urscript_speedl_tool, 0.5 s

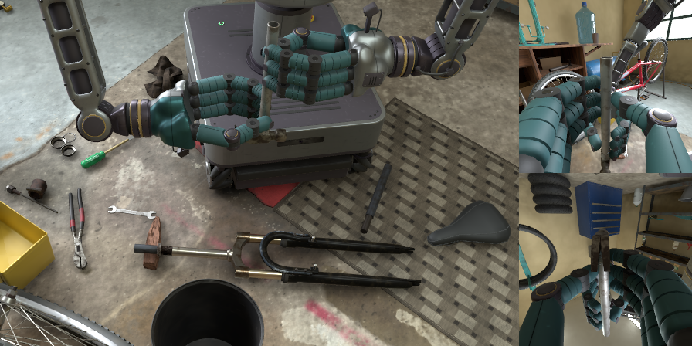R 58 860 898, 100 -4 9, -9 2 100, 20, tips 0 -30 232, 37 17 235, 0 19 235, -37 22 235. L 83 714 901, -99 1 -11, -11 4 99, 17, tips 0 24 231, 37 -20 234, 0 -21 234, -37 -21 235. Camera 1402, 5 76 65, 100 -7 0

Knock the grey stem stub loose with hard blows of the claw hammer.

speedl(in_tool([0.000, 0.000, 0.000, 0.00, 0.00, 0.00]), a=5) # right
rq_move(253) # right
set_thumb([0.000, 0.030, -0.013]) # right
set_index([0.000, -0.015, -0.007]) # right
set_middle([0.000, -0.016, -0.006]) # right
set_ring([0.000, -0.013, -0.004]) # right
speedl(in_tool([0.000, 0.000, 0.000, 0.00, 0.00, 0.00]), a=5) # left
rq_move(231) # left
set_thumb([0.000, 0.041, 0.015]) # left
set_index([0.000, -0.025, 0.008]) # left
set_middle([0.000, -0.023, 0.007]) # left
set_ring([0.000, -0.022, 0.006]) # left
